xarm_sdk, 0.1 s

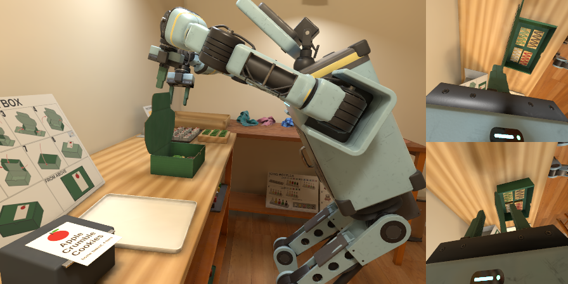R 610 -163 231, 4 33 -94, -100 3 -3, 54. L 622 34 303, 24 0 -97, -97 2 -24, 0. Base. Camera 287 994 326, 13 -97 -22, -99 -15 5
right.set_servo_cartesian([610.0, -162.9, 230.8, -178.3, 19.4, -91.0])
right.set_gripper_position(420)
left.set_servo_cartesian([621.6, 33.6, 303.0, -166.2, 0.0, -90.9])
left.set_gripper_position(0)
base.move(0.0, 0.0, 0.0)

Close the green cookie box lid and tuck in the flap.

right.set_servo_cartesian([610.0, -162.8, 230.6, -178.3, 19.4, -91.0])
left.set_servo_cartesian([620.9, 34.6, 287.2, -166.2, 0.0, -90.9])
